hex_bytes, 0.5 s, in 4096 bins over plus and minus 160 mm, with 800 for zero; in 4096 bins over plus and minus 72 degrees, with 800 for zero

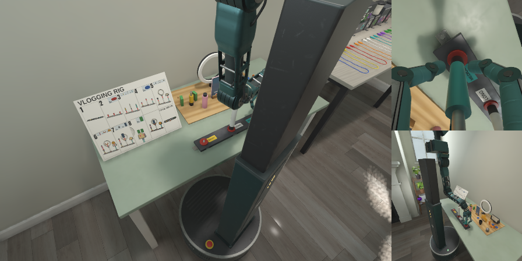R 343 763 823, -1 100 -1, -53 -1 -85, 39, tips 0 -28 152, 24 14 153, -25 14 152. Base. Camera 846, 0 76 65, 100 0 0

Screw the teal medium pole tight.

7F981C7F38048113FEBAE800800800800800800800800800800800800
